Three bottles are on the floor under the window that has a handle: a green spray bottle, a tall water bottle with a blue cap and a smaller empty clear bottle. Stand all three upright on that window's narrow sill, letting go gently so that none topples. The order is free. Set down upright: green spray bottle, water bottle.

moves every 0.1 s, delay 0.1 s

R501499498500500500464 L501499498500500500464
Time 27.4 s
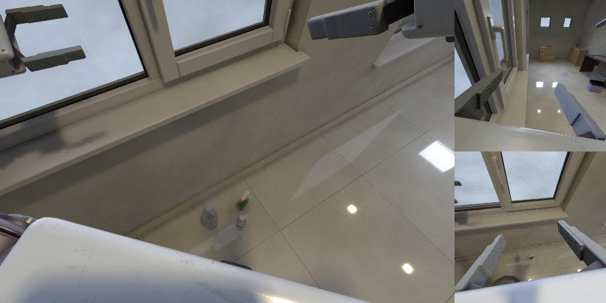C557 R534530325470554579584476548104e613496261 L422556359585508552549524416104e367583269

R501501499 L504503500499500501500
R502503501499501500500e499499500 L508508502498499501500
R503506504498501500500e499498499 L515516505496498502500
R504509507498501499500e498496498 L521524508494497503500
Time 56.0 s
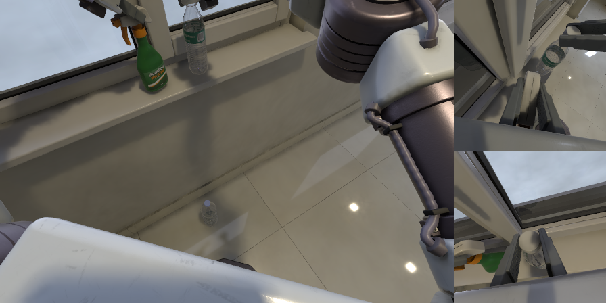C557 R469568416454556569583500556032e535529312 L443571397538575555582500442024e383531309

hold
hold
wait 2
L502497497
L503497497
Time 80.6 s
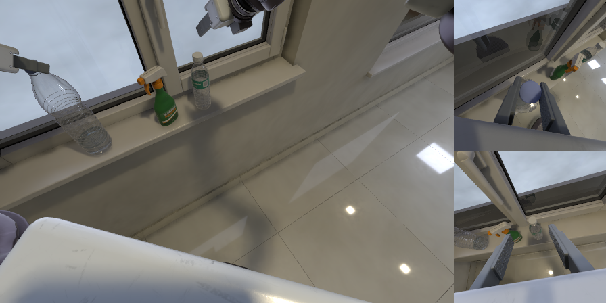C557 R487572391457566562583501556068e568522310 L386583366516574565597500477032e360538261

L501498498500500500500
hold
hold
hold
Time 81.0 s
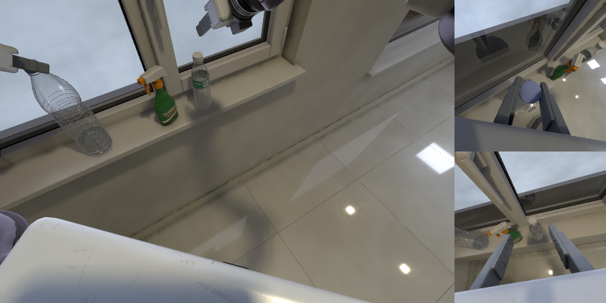C557 R487572391457566562583501556068e568522310 L386583366516574565597499477032e360538261

hold
hold
hold
L501498498
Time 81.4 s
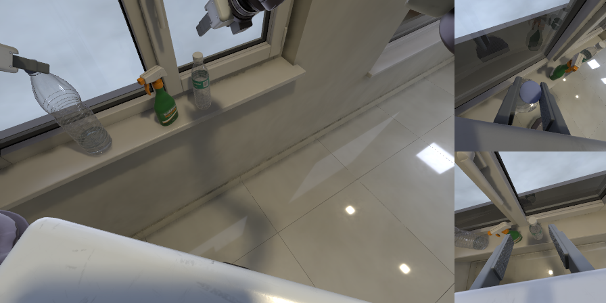C557 R487572391457566562583501556068e568522310 L386583366516574565597500477032e360538261

L501499498500500500519
hold
hold
hold
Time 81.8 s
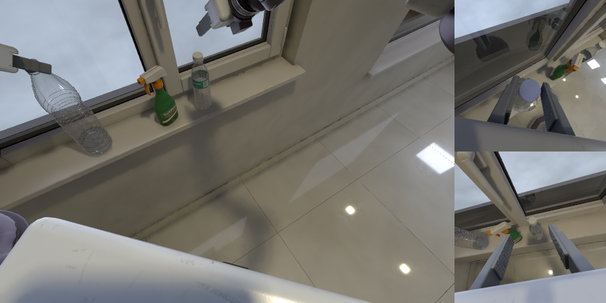C557 R487572391457566562583501556068e568522310 L386583366516574565597499477040e360538261

hold
hold
L501499497500500500517
L499498492500500501500
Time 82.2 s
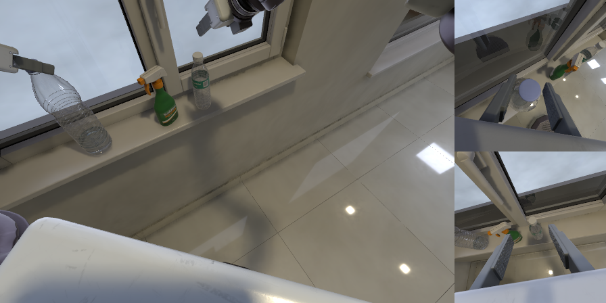C557 R487572391457566562583501556068e568522310 L386583366516574565597499477051e360538261

L498497486
L496494477
L495493470
L493492463
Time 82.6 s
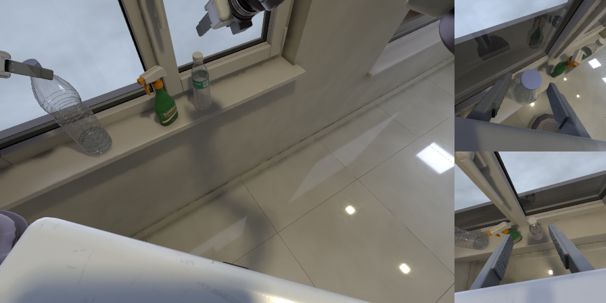C557 R487572391457566561583501556068e568522310 L385582360515574565597500477068e360536256

L493494460
L495496460
L497498464499499500500e504498468
L499501470e504500474
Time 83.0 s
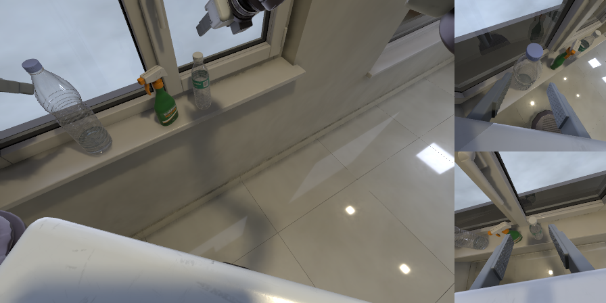C557 R487571391457566562583501556068e568522310 L382581346515574565597500477068e361531240

L501503477
L504504485
L506504491
hold
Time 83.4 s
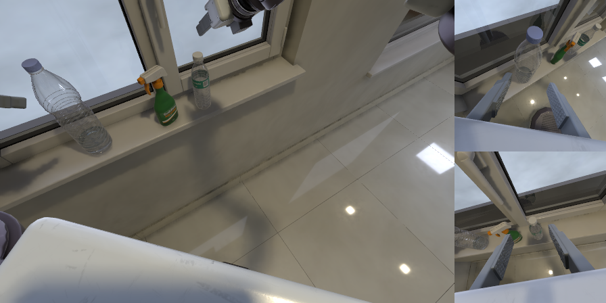C557 R487571391457566562583501556068e568522310 L383582338514575565598500478068e363531231

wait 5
L501499498
hold
hold
L501498498
hold
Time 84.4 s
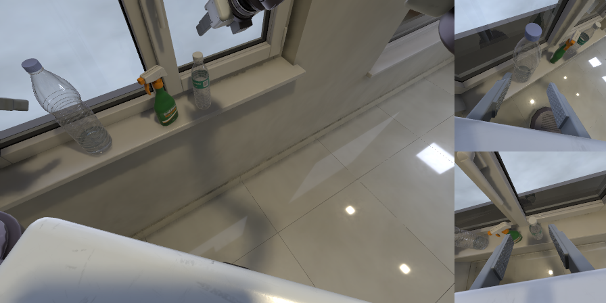C557 R487571391457566562583501556068e568522310 L383583337515575564597500478068e363531230

hold
hold
hold
hold
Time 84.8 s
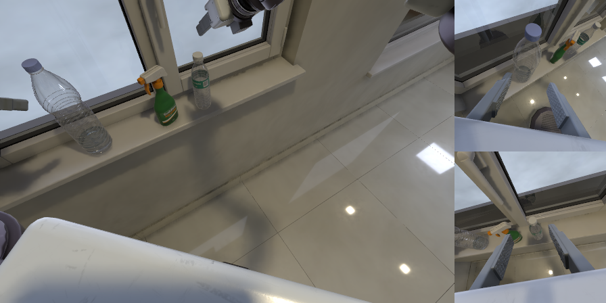C557 R487571391457566562583501556068e568522310 L383582337515575565597500478068e363531230

hold
hold
hold
hold
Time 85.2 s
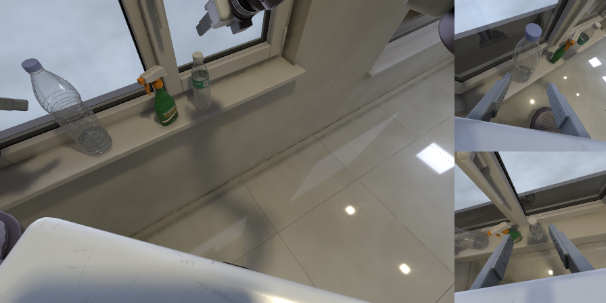C557 R487571391457566562583501556068e568522310 L383582337515575565597500478068e363531230

done
